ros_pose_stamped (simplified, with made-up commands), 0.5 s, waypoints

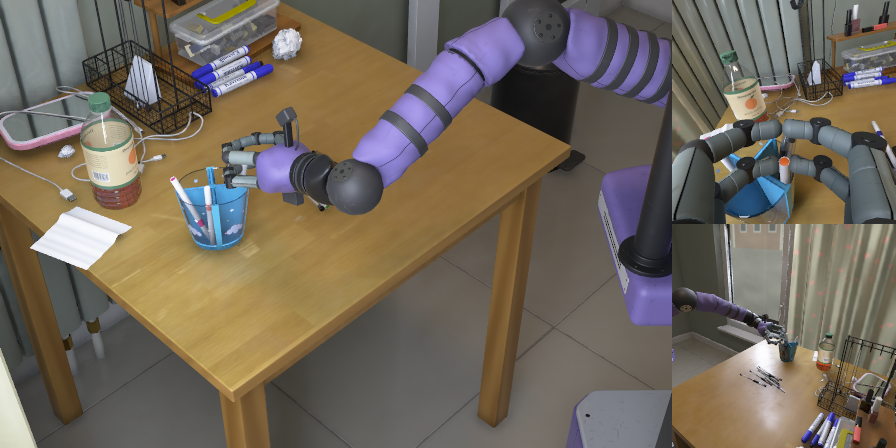R 51 768 143, 66 70 -26, 69 -71 -16, 0, tips 18 -8 131, 18 7 131, -18 11 132, -18 -11 131. Camera -1167 592 1049, 76 2 -65, 1 -100 -2
pose: {position: {x: 0.0508, y: 0.7680, z: 0.1428}, orientation: {x: -0.753, y: -0.254, z: -0.535, w: 0.287}}
gripper: {position: 0.0000}
thumb: {thumb_x: 0.0184, thumb_y: -0.0084, thumb_z: 0.1307}
index: {index_x: 0.0184, index_y: 0.0066, index_z: 0.1306}
middle: {middle_x: -0.0184, middle_y: 0.0114, middle_z: 0.1315}
ring: {ring_x: -0.0184, ring_y: -0.0115, ring_z: 0.1314}

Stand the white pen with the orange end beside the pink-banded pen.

pose: {position: {x: 0.0512, y: 0.7646, z: 0.1598}, orientation: {x: -0.753, y: -0.254, z: -0.535, w: 0.287}}
thumb: {thumb_x: 0.0184, thumb_y: -0.0066, thumb_z: 0.1293}
index: {index_x: 0.0184, index_y: 0.0030, index_z: 0.1283}
middle: {middle_x: -0.0184, middle_y: 0.0068, middle_z: 0.1288}
ring: {ring_x: -0.0184, ring_y: -0.0078, ring_z: 0.1288}
